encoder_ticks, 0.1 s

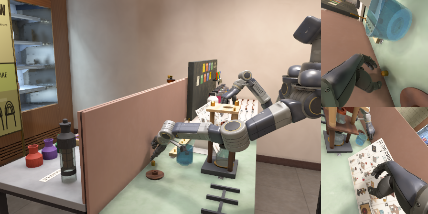R joints 69 54 -44 110 76 -104 -20, 418 -296 223, 0 0 -100, 76 65 0, 35, tips 15 22 125, 24 72 125, 6 71 126, -10 40 65, -21 40 59. L joints 25 68 -77 40 104 -45 -103, 721 151 51, 56 4 -83, -7 100 0, 44, tips 15 -17 124, 24 -76 125, 6 -77 125, -10 -40 66, -21 -39 59. Torso joints 489. Base. Camera 263 1254 559, 35 -91 -21, -93 -36 1
2833,2661,1543,3298,2910,867,1819,35,15,22,125,24,72,125,6,71,126,-10,40,65,-21,40,59,2336,2819,1171,2498,3234,1540,878,44,15,-17,124,24,-76,125,6,-77,125,-10,-40,66,-21,-39,59,489,0,0,2048

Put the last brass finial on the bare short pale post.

2833,2661,1542,3298,2910,868,1818,34,15,21,124,24,72,125,6,71,126,-10,40,66,-21,40,59,2330,2813,1176,2487,3236,1542,867,38,15,-23,124,24,-71,125,6,-73,125,-10,-40,66,-22,-39,59,489,0,0,2048
